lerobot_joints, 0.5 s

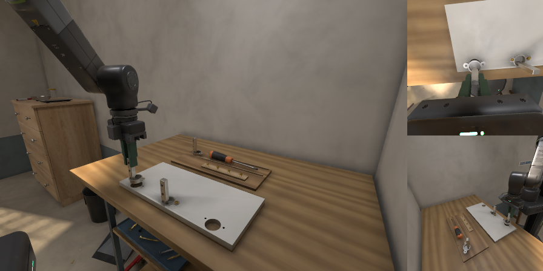R joints -39 32 107 0 41 25, 399 194 898, 0 0 -100, 24 -97 0, 16. Torso joints 455. Base. Camera 248 -323 1120, 61 74 -28, 77 -64 -1
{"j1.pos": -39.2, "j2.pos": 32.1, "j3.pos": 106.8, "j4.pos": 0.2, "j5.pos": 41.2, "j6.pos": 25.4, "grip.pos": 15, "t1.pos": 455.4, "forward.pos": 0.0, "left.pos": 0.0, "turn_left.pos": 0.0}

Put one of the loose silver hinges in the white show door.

{"j1.pos": -39.3, "j2.pos": 33.5, "j3.pos": 107.1, "j4.pos": 0.3, "j5.pos": 39.5, "j6.pos": 25.3, "grip.pos": 0, "t1.pos": 455.4, "forward.pos": -0.2, "left.pos": -0.1, "turn_left.pos": 0.0}
